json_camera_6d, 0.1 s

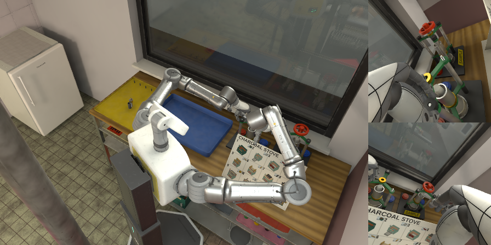R 390 69 1494, 1 68 74, 81 -43 39, 104, tips 9 -10 133, 25 112 135, 6 113 135, -11 113 131. L 358 -19 1873, 0 67 74, -100 3 -2, 21, tips 16 -35 133, 25 -71 135, 7 -72 135, -11 -44 65. Base. Camera 2407, -1 -67 -74
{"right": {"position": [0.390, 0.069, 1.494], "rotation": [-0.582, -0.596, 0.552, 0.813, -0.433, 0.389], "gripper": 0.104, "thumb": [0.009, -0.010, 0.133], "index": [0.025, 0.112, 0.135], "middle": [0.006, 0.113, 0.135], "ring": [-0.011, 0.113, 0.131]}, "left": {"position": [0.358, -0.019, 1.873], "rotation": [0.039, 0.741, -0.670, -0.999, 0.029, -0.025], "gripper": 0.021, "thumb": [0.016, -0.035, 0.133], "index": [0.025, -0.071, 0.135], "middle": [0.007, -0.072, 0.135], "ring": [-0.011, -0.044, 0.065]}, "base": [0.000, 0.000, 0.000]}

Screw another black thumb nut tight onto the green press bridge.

{"right": {"position": [0.391, 0.069, 1.494], "rotation": [-0.582, -0.597, 0.551, 0.813, -0.433, 0.390], "gripper": 0.104, "thumb": [0.009, -0.010, 0.133], "index": [0.025, 0.112, 0.135], "middle": [0.007, 0.113, 0.135], "ring": [-0.011, 0.113, 0.131]}, "left": {"position": [0.359, -0.019, 1.872], "rotation": [-0.371, 0.689, -0.623, -0.929, -0.270, 0.254], "gripper": 0.006, "thumb": [0.016, -0.045, 0.130], "index": [0.025, -0.067, 0.134], "middle": [0.007, -0.067, 0.133], "ring": [-0.011, -0.045, 0.062]}, "base": [0.000, 0.000, 0.001]}
